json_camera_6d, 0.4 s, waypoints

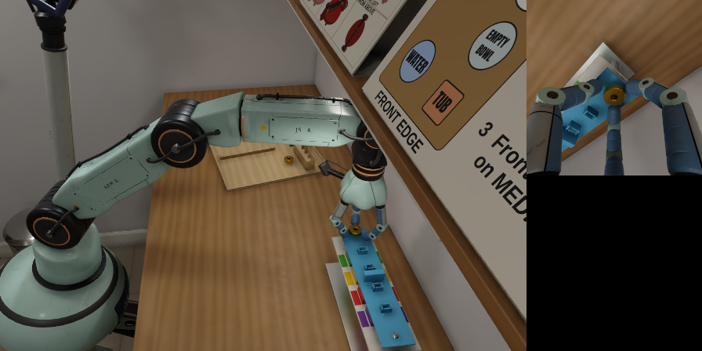R 195 111 866, -1 79 61, 93 -22 29, 34, tips 0 -25 147, 21 13 147, -22 12 147. Base. Camera 756, 0 -79 -62
{"arm": {"position": [0.195, 0.111, 0.866], "rotation": [-0.363, -0.574, 0.734, 0.932, -0.216, 0.292], "gripper": 0.034, "thumb": [0.000, -0.025, 0.147], "index": [0.021, 0.013, 0.147], "middle": [-0.022, 0.012, 0.147]}, "base": [0.000, 0.000, 0.000]}

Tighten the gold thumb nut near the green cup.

{"arm": {"position": [0.195, 0.111, 0.867], "rotation": [-0.969, -0.154, 0.191, 0.245, -0.592, 0.768], "gripper": 0.034, "thumb": [0.000, -0.025, 0.147], "index": [0.021, 0.013, 0.147], "middle": [-0.022, 0.012, 0.147]}, "base": [0.000, 0.000, 0.000]}
